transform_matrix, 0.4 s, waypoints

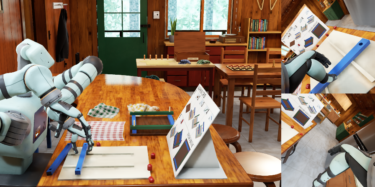R 360 -441 1243, 0 0 -100, 98 -17 0, 81, tips 13 -10 103, 18 89 104, 3 90 105. L 317 -110 1051, 0 1 -100, -100 -6 0, 31, tips 12 -18 105, 18 -61 105, 4 -61 105. Base. Camera 591 -1437 1626, -3 97 -24, 100 3 0
right matrix: 0.175 0.985 0.005 0.360 0.985 -0.175 0.001 -0.441 0.002 0.004 -1.000 1.243; gripper: 0.081; thumb: 0.013 -0.010 0.103; index: 0.018 0.089 0.104; middle: 0.003 0.090 0.105
left matrix: 0.061 -0.998 0.003 0.317 -0.998 -0.061 0.006 -0.110 -0.005 -0.004 -1.000 1.051; gripper: 0.031; thumb: 0.012 -0.018 0.105; index: 0.018 -0.061 0.105; middle: 0.004 -0.061 0.105
base: 0.000 0.000 0.000

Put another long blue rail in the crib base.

right matrix: 0.174 0.985 0.004 0.360 0.985 -0.174 0.001 -0.441 0.002 0.004 -1.000 1.243
left matrix: 0.061 -0.998 0.003 0.317 -0.998 -0.061 0.006 -0.110 -0.006 -0.003 -1.000 1.029; gripper: 0.030; index: 0.017 -0.060 0.105; middle: 0.004 -0.060 0.105
